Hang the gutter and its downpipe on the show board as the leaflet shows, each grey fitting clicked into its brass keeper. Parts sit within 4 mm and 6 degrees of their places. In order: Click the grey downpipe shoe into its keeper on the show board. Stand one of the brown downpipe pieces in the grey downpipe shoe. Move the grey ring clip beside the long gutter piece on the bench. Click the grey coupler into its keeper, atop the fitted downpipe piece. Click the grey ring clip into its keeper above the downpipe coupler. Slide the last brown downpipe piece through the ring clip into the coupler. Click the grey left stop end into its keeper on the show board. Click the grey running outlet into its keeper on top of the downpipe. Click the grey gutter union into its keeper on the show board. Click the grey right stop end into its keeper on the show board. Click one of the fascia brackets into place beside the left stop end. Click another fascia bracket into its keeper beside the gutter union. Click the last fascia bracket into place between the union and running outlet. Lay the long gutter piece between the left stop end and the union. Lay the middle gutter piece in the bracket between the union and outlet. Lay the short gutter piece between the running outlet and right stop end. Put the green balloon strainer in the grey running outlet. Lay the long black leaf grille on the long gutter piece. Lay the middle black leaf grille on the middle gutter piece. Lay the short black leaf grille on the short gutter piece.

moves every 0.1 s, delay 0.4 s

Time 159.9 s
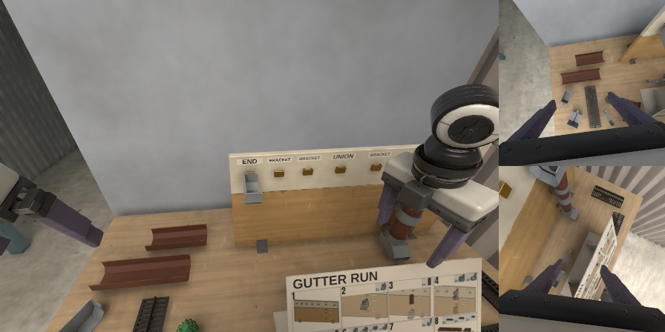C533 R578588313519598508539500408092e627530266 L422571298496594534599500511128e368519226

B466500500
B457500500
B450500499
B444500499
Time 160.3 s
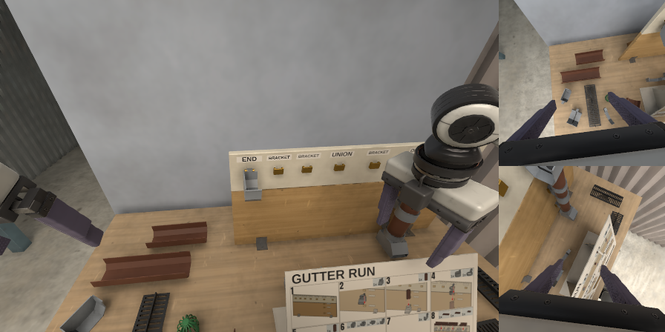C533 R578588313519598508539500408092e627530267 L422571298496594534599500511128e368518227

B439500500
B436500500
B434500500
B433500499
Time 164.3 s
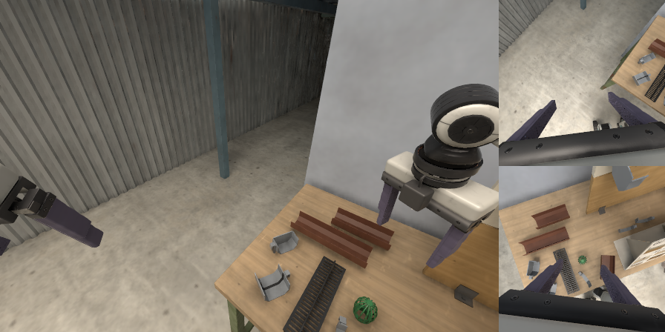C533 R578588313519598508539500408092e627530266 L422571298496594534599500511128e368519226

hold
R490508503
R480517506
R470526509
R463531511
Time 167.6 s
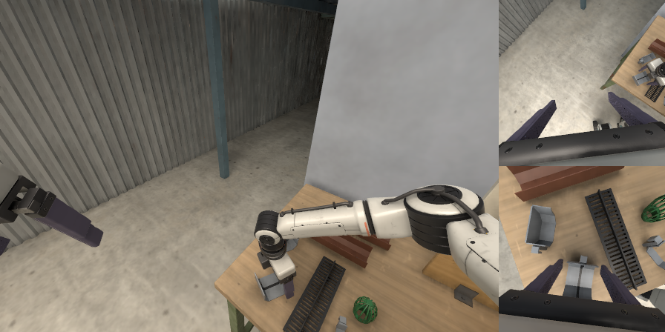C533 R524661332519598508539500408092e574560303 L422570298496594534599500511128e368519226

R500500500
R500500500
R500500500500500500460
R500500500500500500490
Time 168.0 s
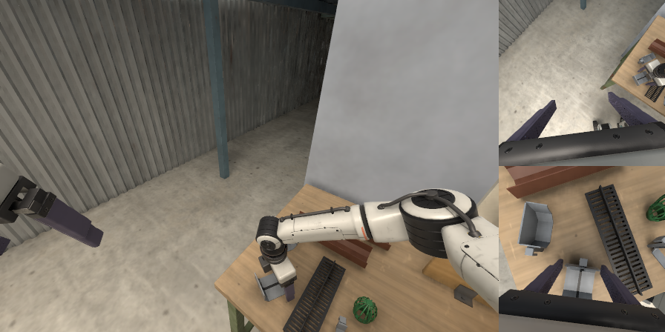C533 R525665332519598508539500408092e573562302 L422571298496594534599500511128e368519226

R500500500500500500490
R500500500500500500490
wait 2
R501487500
R503472499
R509460495
R518454489499499500500e531469497
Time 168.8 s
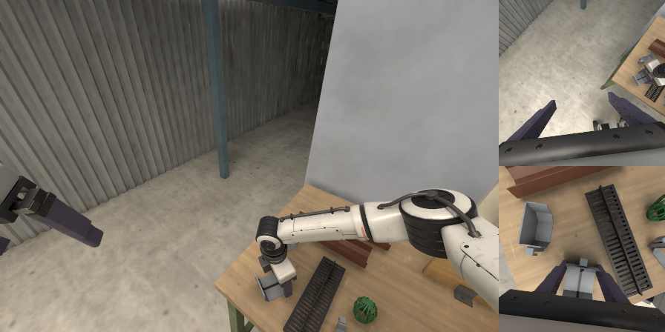C533 R525665332519598508539500408070e573562302 L422570298496594534599500511128e368519226

R529457483499497500500
R537463477499496500500
R541467475499496500500
R542468475499496500500
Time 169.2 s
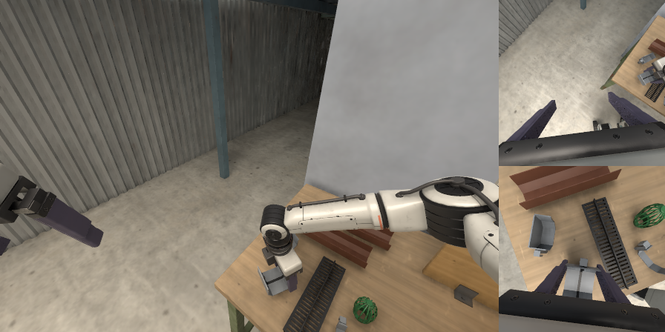C533 R528652331519598508539500408070e578556303 L422571298496594534599500511128e368519226

R543469474499496499500e545480470
R543468474499496499500
R543468474499496499500
R542469475499496500500
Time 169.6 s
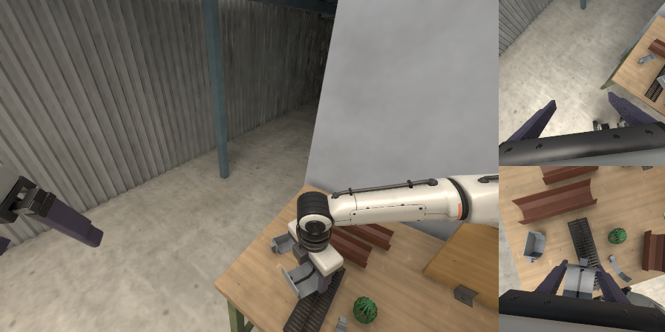C533 R544635321517598510545501411070e597544296 L422571298496594534599500511128e368519226

R543469475499496500500
R544469475499496499500
R545470476499496499500
R546472478499496499500
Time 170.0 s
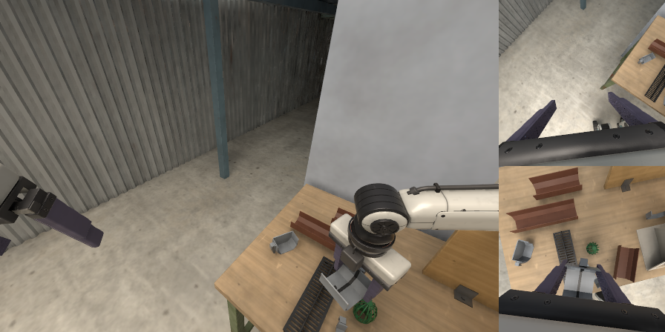C533 R563621310517598511550501414070e618537281 L422571298496594534599500511128e368519226

R549474479500496499500
R550475481500496499500
R551476482499496499500e502526448
R553478484499496499500e498525454
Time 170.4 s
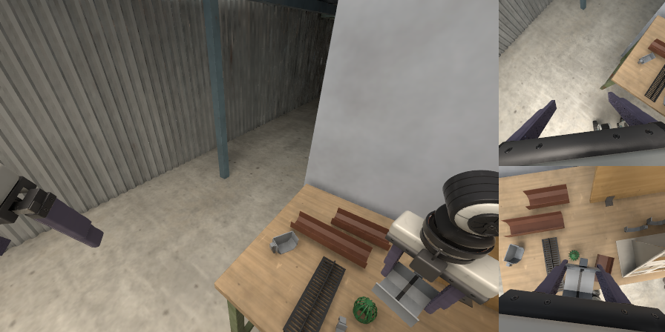C533 R580609301516598511555501417070e634538255 L422571298496594534599500511128e368519226

R554481485499496499500e496514457
R556482486499496499500e495499461
R557483489499496499500e495487466
R557485491500496499500e495481470
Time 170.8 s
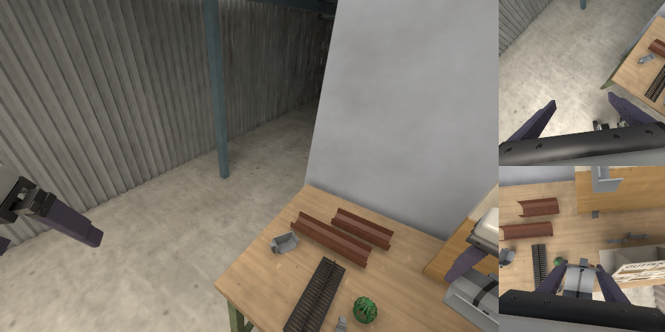C533 R604597292515598513561501421070e638548228 L422571298496594534599500511128e368519226

R558486492500496499500e495479476
R559486492500496499500
R559487493501496499500
R558489493500496499500
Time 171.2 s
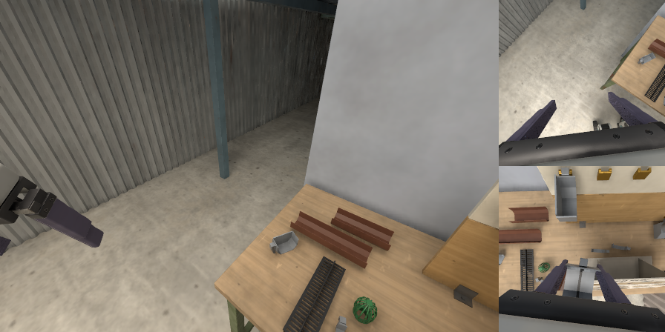C533 R625590287514598513566501424070e636550211 L422571298496594534599500511128e368519226

R558489494500496498500
R558489494500496498500
R558488493500496499500e505498516
R557489493500496499500e505498523
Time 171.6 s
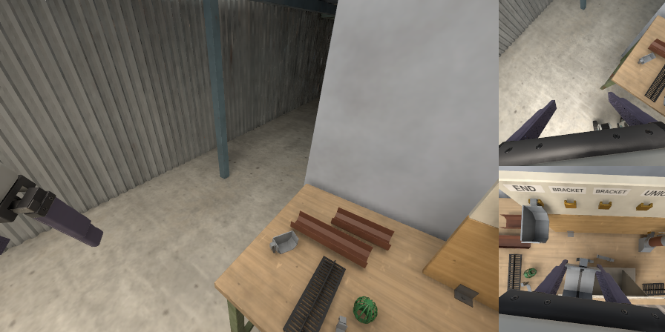C533 R653583283513598515571501429070e634544203 L422570298496594534599500511128e368518226

R553494496500496499500
R547500501500497498500
R536508506
R524513509
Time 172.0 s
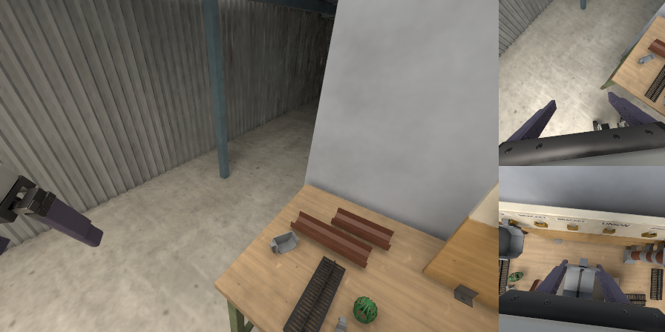C533 R675579280512598515575501434070e636542208 L422570298496594534599500511128e368519226

R514512508500500499500
R506508505
R502504503
R501501502
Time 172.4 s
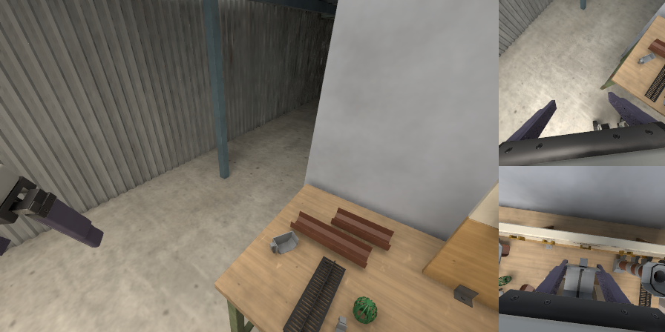C533 R696580281512598516578501437070e638541219 L422571298496594534599500511128e368519226

hold
hold
R500500500
hold
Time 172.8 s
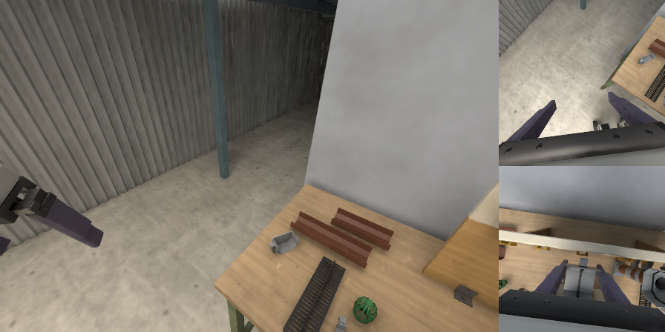C533 R699583283513598516578500437070e638541223 L422571298496594534599500511128e368519226

hold
R501502504500499500500
R503504508500498500500
R503505508
R502505505
R501506501
R501508501
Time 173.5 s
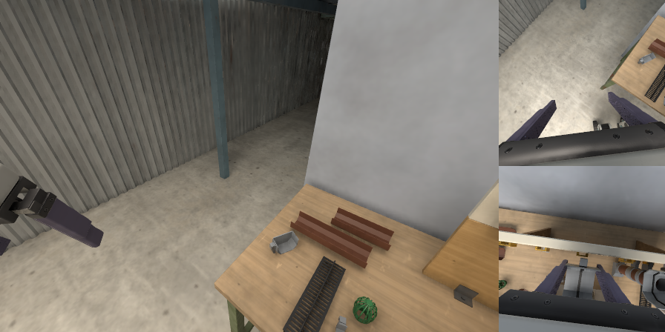C533 R699583284513598517578501438070e638541224 L422571298496594534599500511128e368519226

R501510501
R501510501
R500509501
R500507501
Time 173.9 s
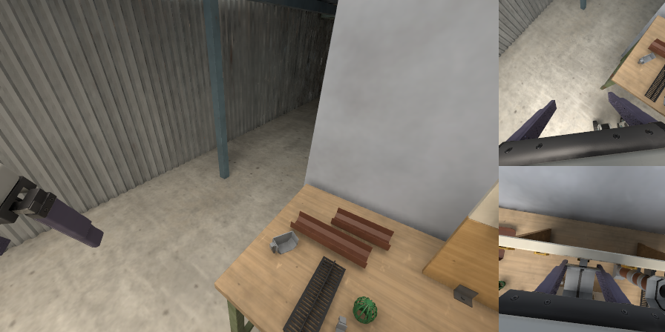C533 R700586286512598517579500439070e639541226 L422571298496594534599500511128e368519226

R500504500
hold
hold
R500500500
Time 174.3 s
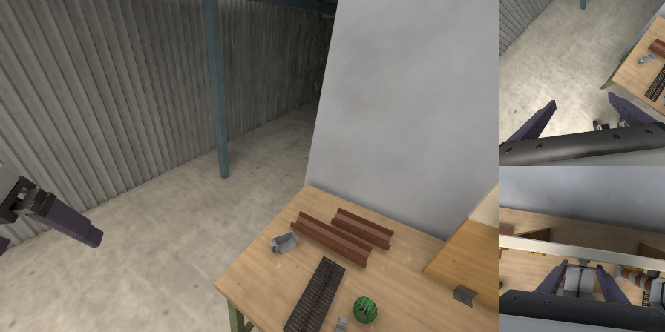C533 R700590286512598517579500439070e638541224 L422571298496594534599500511128e368519226

hold
hold
hold
R501501500500500500512
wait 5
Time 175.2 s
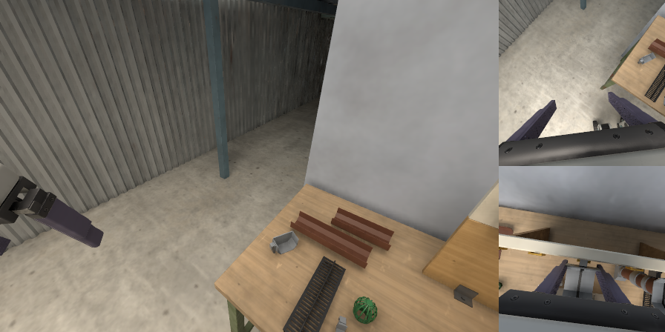C533 R700590286512598517579500439070e639541224 L422571298496594534599500511128e368519226

R497498497
R491494491
R490493487500500500460
R494495492500500500460
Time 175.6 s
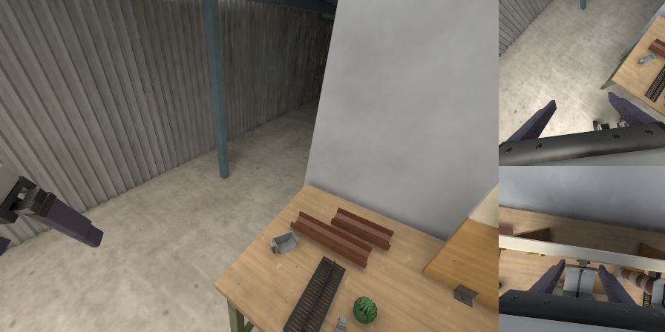C533 R700591286512598516579500439082e638541224 L422571298496594534599500511128e368519226

R499500498500500500460
R500505500
R500508500500500500460
R500509500500500500470
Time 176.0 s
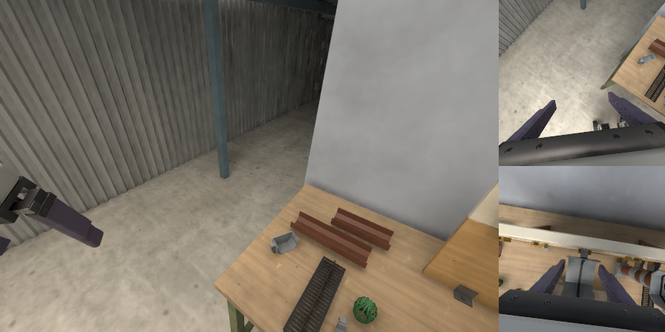C533 R697588282513598516579500439082e638541219 L422571298496594534599500511128e368519226

R500512499
R501516499
R501518499
R501518499
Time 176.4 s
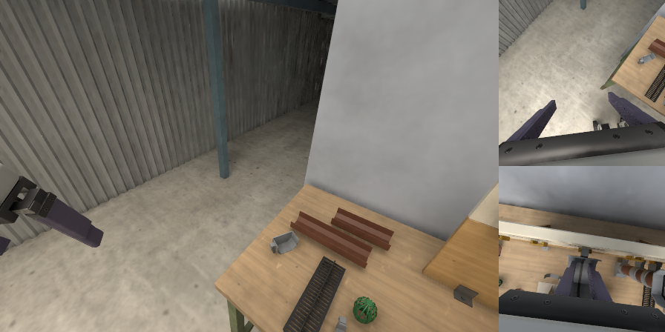C533 R697590282513598517579500439020e638541218 L422571298496594534599500511128e368519226

hold
hold
R498496497499499501500
R493474495499499500540
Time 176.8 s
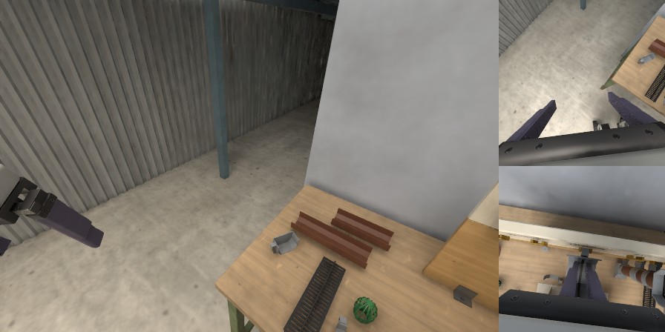C533 R698590282514597518579500439018e639541217 L422571298497594534599499511128e369519227

R483457496500496499540
R470455497499492499540
R458471504497486498540
R449489510496481498540
R443501513495479498525e497496488
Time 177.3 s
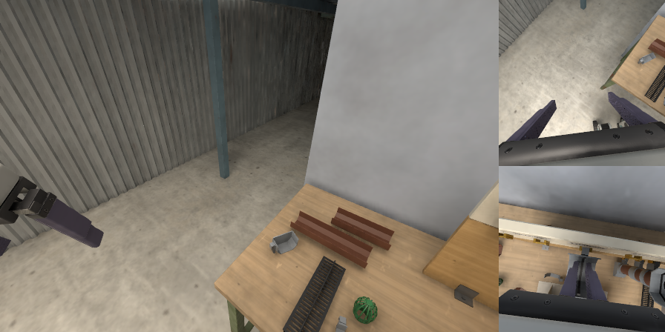C533 R695586281514598517580499439018e637540215 L422570298496594534599500511128e368519226

R440507515495478499500
R440511516495477499500
R441511517496477499500
R440511517496477500500
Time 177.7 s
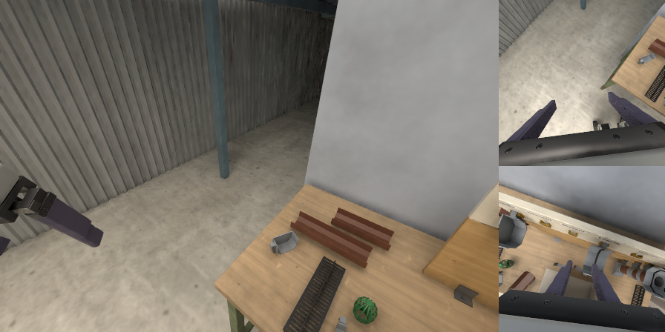C533 R678573282514598517590495456057e636539211 L422570298496594534599500511128e368519226

R439511516496477500500
R440511517496477499500e505505521
R441511518496477500500
R442513519496477500500
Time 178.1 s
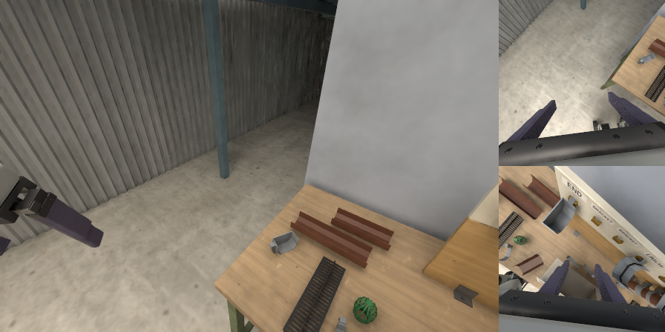C533 R653576289513598514599489489061e636538210 L422571298496594534599500511128e368519226

R443515520496477500500
R444516522496477500500
R446518523497477500500
R448520525497477500500
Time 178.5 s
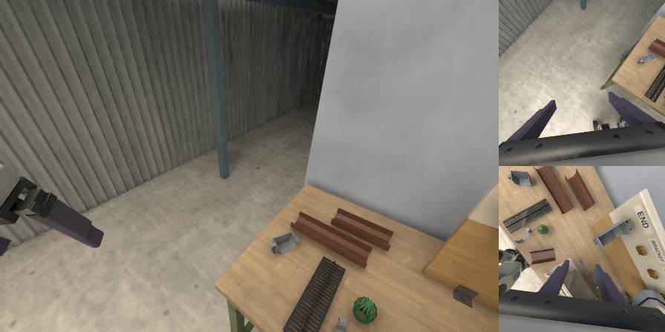C533 R627581296510599512596487524061e638539219 L422571298496594534599500511128e368519226

R449521526497477500500
R450523528497477500500
R453525529498478500500e480509550
R455526530498478500500
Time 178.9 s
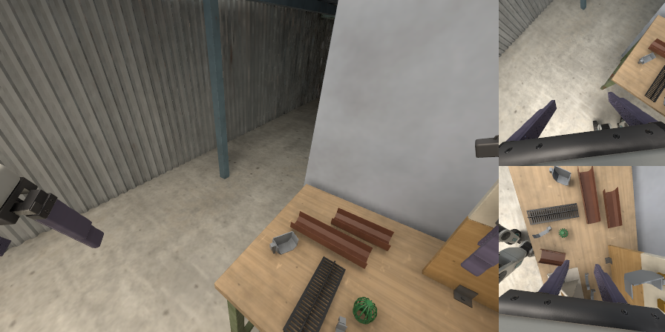C533 R602588305508599509582488556061e638541239 L422571298496594534599500511128e368519226

R456526532498478501500
R457529533498478501500
R459530534499478501500
R459529534499478501500
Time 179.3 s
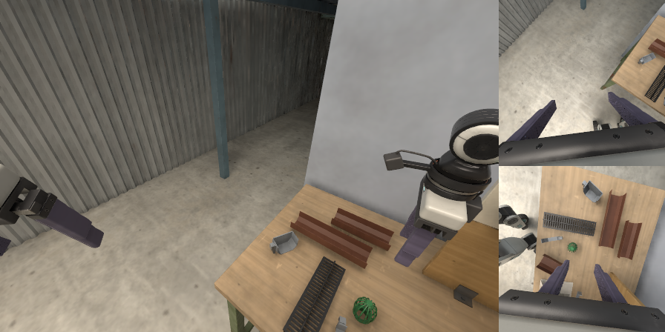C533 R580598317506600506557492582061e630545263 L422571298496594534599500511128e368519226

R459529533499479500500
R459530534499479501500
R459530534499478501500
R459529534500478501500
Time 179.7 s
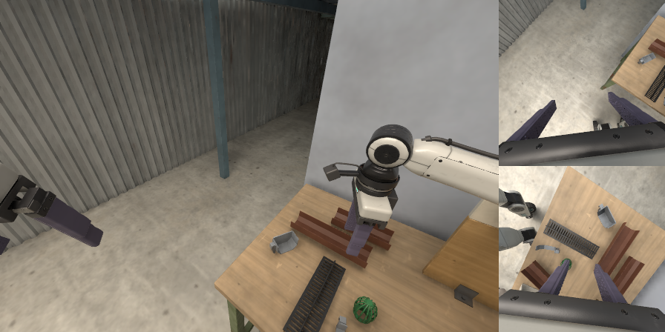C533 R561611331504600503526496596061e616551282 L422570298496594534599500512128e368518226

R461529534500479501500
R466530529500482501500
R473530524500485501500
R483529517501490501500
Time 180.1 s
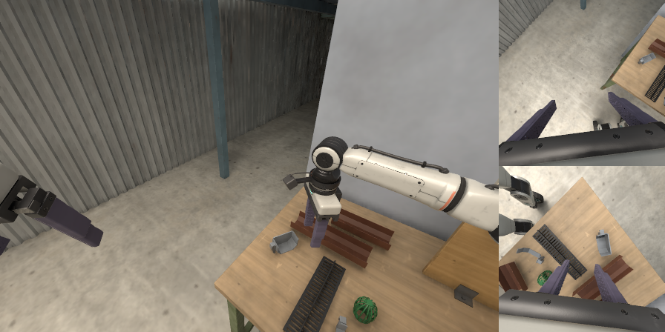C533 R542624345502600501493500600061e597557295 L422570298496594534599500511128e368518226

R492527510501495501500
R498521505
R500512502
R501506501
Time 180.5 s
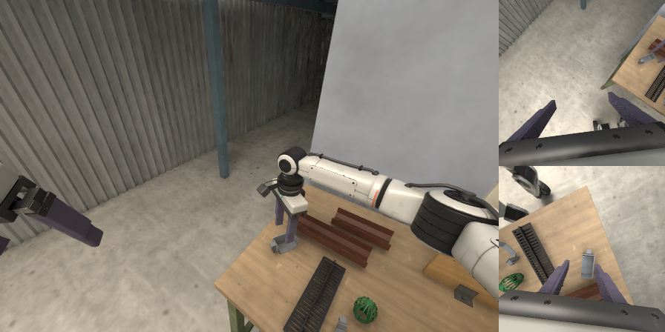C533 R527635356501600499468501595061e575562302 L422570298496594534599500511128e368518226

R501502501
hold
hold
R501510502501500500500
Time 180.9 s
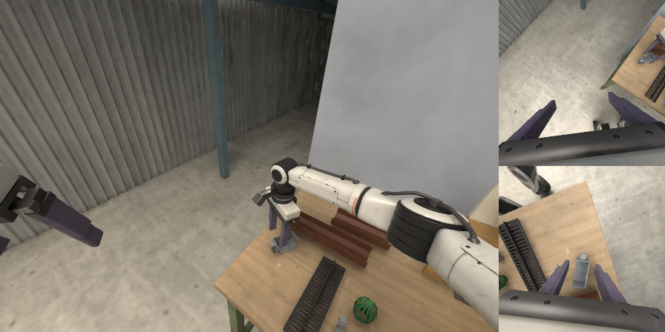C533 R523646360500600499461501592061e569566302 L422570298496594534599500511128e368518226

R502521504
R502527502
R500528501
R500526501
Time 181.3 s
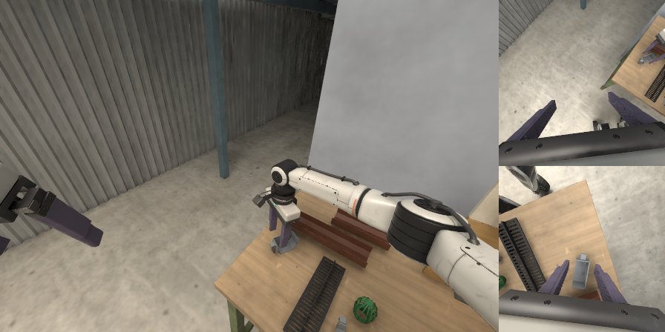C533 R524647360500600500461500592061e569566302 L422570298496594534599500511128e368519226

R500522500
R500514500
R500508500501500500460
R501504501501500500460
